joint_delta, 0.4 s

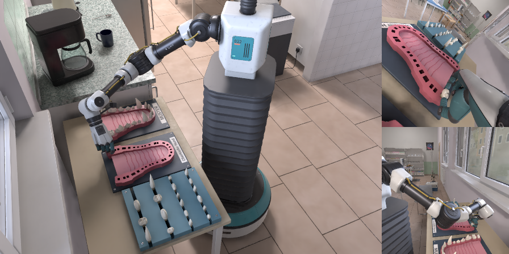R joints 8 56 70 92 -69 -72, 402 -525 16, 5 2 -100, 69 72 5, 12, tips 17 28 106, 18 64 108, 6 45 65, -10 42 58, -22 41 52. Torso joints 400. Base. Camera 1307 69 1145, -70 -17 -69, -23 97 0

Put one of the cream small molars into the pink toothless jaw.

R513482477485496483488t500502498i501495499m500500500r500500500l501500501 B500500500
